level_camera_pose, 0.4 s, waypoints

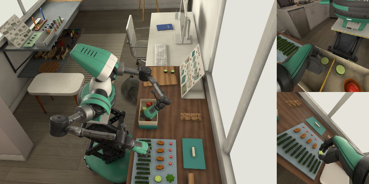R -57 1158 698, 0 100 0, 100 0 9, 11, tips 15 33 125, 24 60 125, 6 60 125, -10 40 66, -21 39 60. L -45 1279 1097, -36 85 40, 74 -1 68, 17, tips 15 -24 124, 15 -67 125, 6 -44 69, -10 -41 61, -22 -40 55. Base. Camera 2214, -5 69 72, 100 7 0
R486789425500600500600500509011t500500500i500500500m500500500r500500500l500500500 L489820524464585540574499568017t500500500i500500500m500500500r500500500l500500500 B500500500

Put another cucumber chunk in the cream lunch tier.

R486789425500600500600500509012l500500499 L489820524464585540574499568002t500496499i500504499
